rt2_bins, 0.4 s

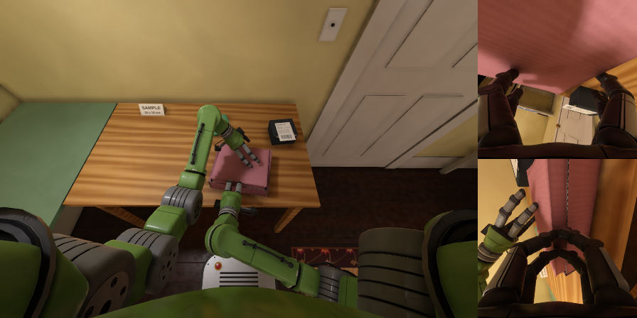R 394 16 93, 85 -11 -51, -50 10 -86, 0, tips 18 -3 144, 18 6 145, -18 6 146, -18 -3 144. L 557 -44 89, -3 -58 -81, 95 25 -21, 120, tips 18 68 147, 18 -68 146, -18 -68 147, -18 68 146. Base. Head 0 57. Camera 102 0 741, 54 0 -84, 0 -100 0

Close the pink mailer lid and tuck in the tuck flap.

0 122 126 133 128 134 128 255 128 112 138 128 149 145 128 149 144 128 107 144 127 128 127 127 121 125 43 128 128 128 128 128 128 128 128 128 128 128 128 128 128 128 128 128
